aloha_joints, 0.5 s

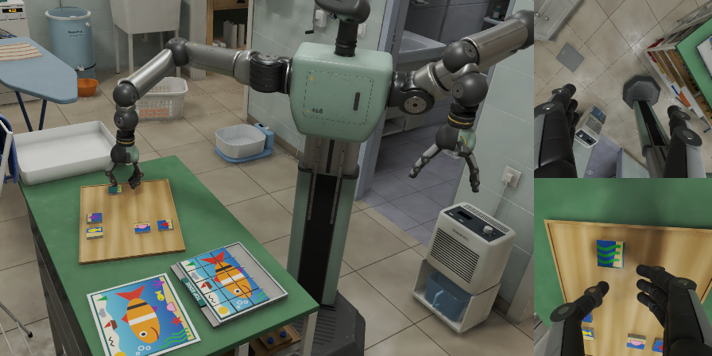R joints 88 111 -104 100 -70 -6 -48, 253 -674 64, 7 -8 -99, -59 80 -11, 39, tips 0 -30 145, 23 28 146, 0 28 147, -23 28 147. L joints -20 139 37 113 -74 44 -126, 453 303 382, 0 0 -100, 0 -100 0, 126, tips 0 76 145, 23 -74 147, 0 -74 147, -23 -74 147. Torso joints 819. Base. Camera 1637 46 1003, -85 -14 -51, -20 98 7
[-0.352, 2.430, 0.641, 1.971, -1.299, 0.762, -2.198, 1.00, 0.000, 0.076, 0.145, 0.023, -0.074, 0.147, 0.000, -0.074, 0.147, -0.023, -0.074, 0.147, 1.534, 1.946, -1.810, 1.743, -1.214, -0.100, -0.845, 0.31, 0.000, -0.030, 0.145, 0.023, 0.028, 0.146, 0.000, 0.028, 0.147, -0.023, 0.028, 0.147, 0.819, 0.000, 0.000, 0.000]

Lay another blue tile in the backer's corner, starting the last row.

[-0.352, 2.430, 0.640, 1.971, -1.299, 0.761, -2.198, 1.00, 0.000, 0.076, 0.145, 0.023, -0.074, 0.147, 0.000, -0.074, 0.147, -0.023, -0.074, 0.147, 1.550, 1.942, -1.869, 1.635, -1.176, -0.101, -0.798, 0.31, 0.000, -0.030, 0.145, 0.023, 0.028, 0.146, 0.000, 0.028, 0.147, -0.023, 0.028, 0.147, 0.820, 0.000, 0.000, 0.000]
